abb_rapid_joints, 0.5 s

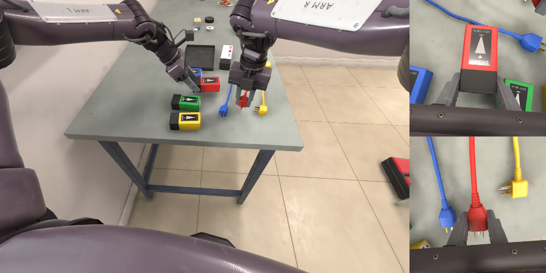R joints 119 -4 -124 59 -73 43 157, 580 -2 859, 0 0 -100, -9 -100 0, 27. L joints -59 143 44 77 -30 45 76, 642 179 852, 16 -55 -82, -96 -28 0, 49. Torso joints 535. Camera 130 19 1238, 59 14 -80, 24 -97 0
T_ROB_R: MoveAbsJ [119.1,-4.4,-124.3,59.4,-73.3,43.0,156.8], vmax, fine, tool0;
T_ROB_R: g_MoveTo 26.7;
T_ROB_L: MoveAbsJ [-59.1,142.8,44.1,76.6,-30.5,45.5,75.9], vmax, fine, tool0;
T_ROB_L: g_MoveTo 49.4;
Set_torso [535.3];

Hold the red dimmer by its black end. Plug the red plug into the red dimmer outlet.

T_ROB_R: MoveAbsJ [128.2,-11.7,-134.6,50.7,-76.2,61.0,153.6], vmax, fine, tool0;
T_ROB_R: g_MoveTo 0.2;
T_ROB_L: MoveAbsJ [-48.2,132.6,50.0,101.5,-38.9,25.8,96.6], vmax, fine, tool0;
T_ROB_L: g_MoveTo 39.8;
